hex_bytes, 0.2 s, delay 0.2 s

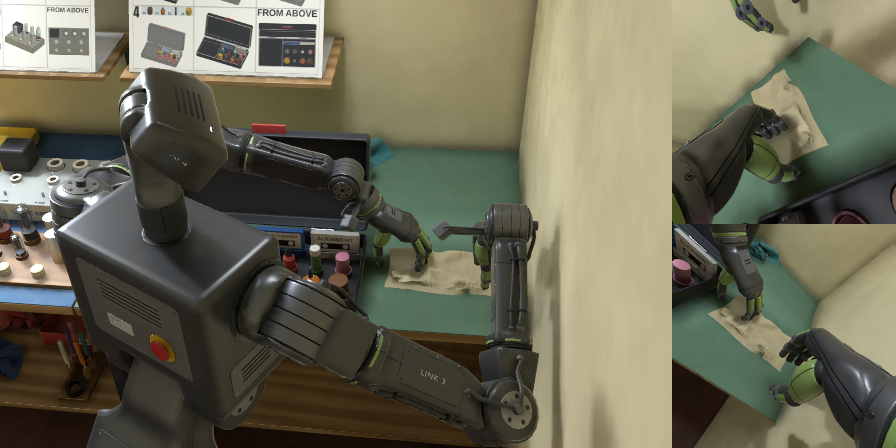R 229 1015 1097, 0 100 1, 4 -1 100, 47, tips 14 16 125, 21 78 126, 4 78 126, -13 79 122, -28 81 110. L 86 1118 1238, 1 100 -1, -99 1 14, 60, tips 15 -10 125, 21 -84 125, 4 -85 125, -13 -85 122, -27 -87 109. Base. Camera 1953, -2 63 77, 100 4 0

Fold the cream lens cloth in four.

8008008008008008008238008008008008008008008008008008008008008008007FE7FB7FB8008008006BC8017C97FD8008228008008107FF800849800800844800800800800
